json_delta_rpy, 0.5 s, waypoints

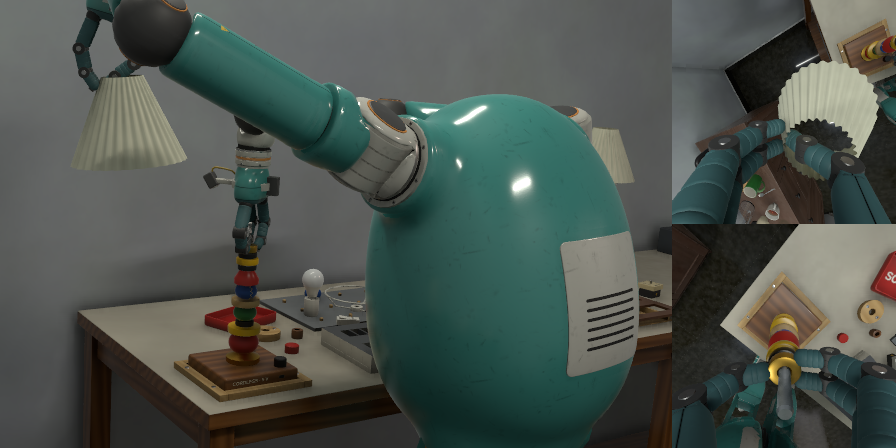R 369 150 221, 1 0 -100, 58 -81 1, 19, tips 0 -20 129, 12 17 130, -12 17 130. L 390 424 502, 13 17 -98, -61 -76 -22, 0, tips 0 8 145, 12 -6 146, -12 -6 146. Base. Camera -885 1181 601, 70 -69 -19, -69 -72 7

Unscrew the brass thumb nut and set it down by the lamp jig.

{"right": {"position": {"x": 0.1, "y": -0.1, "z": 0.1}, "rotation": {"roll": -0.1, "pitch": 0.2, "yaw": 33.4}, "grip": 0.03, "thumb": {"thumb_x": 0.0, "thumb_y": 17.5, "thumb_z": -11.3}, "index": {"index_x": 0.0, "index_y": -15.6, "index_z": -7.7}, "middle": {"middle_x": 0.0, "middle_y": -15.4, "middle_z": -8.2}}, "left": {"position": {"x": 0.4, "y": 0.2, "z": 0.0}, "thumb": {"thumb_x": 0.0, "thumb_y": -7.4, "thumb_z": -3.4}, "index": {"index_x": 0.0, "index_y": 5.4, "index_z": -2.3}, "middle": {"middle_x": 0.0, "middle_y": 5.5, "middle_z": -2.1}}, "base": {"forward": -0.1, "left": 0.0, "turn_left": 0.0}}
